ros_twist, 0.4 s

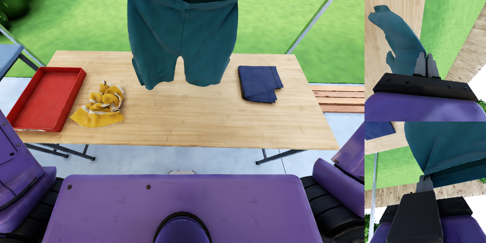R 692 -192 517, 65 -2 -76, 2 100 0, 2. L 698 163 517, 65 -1 -76, 76 -1 65, 7. Base. Head 0 64. Camera 112 0 733, 44 0 -90, 0 -100 0

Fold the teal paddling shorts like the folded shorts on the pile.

right_twist: {linear: {x: 0.123, y: -0.003, z: -0.021}, angular: {x: -0.01, y: -0.21, z: 0.02}}
right_gripper: {position: 0.000}
left_twist: {linear: {x: 0.121, y: -0.002, z: -0.020}, angular: {x: -0.01, y: -0.21, z: 0.00}}
left_gripper: {position: 0.006}
cmd_vel: {linear: {x: 0.000, y: 0.000}, angular: {z: 0.000}}
head: {pan: 0.00, tilt: 0.00}
